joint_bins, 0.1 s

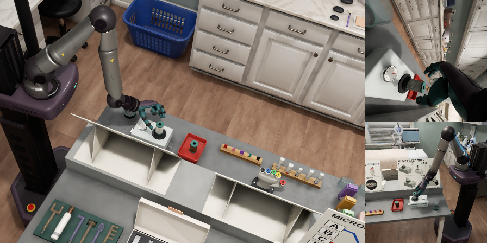R joints -28 48 -22 126 -29 -54 -36, 527 104 991, 67 -22 -71, 31 95 0, 67, tips 15 5 125, 24 88 126, 6 87 126, -10 42 59, -22 41 54. Torso joints 830. Base. Camera 799 -988 2514, -8 59 -80, 96 27 10

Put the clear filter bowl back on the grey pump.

133 124 133 128 96 134 145 193 128 128 128 128 128 128 128 128 128 128 128 128 128 128 128 128 128 128 128
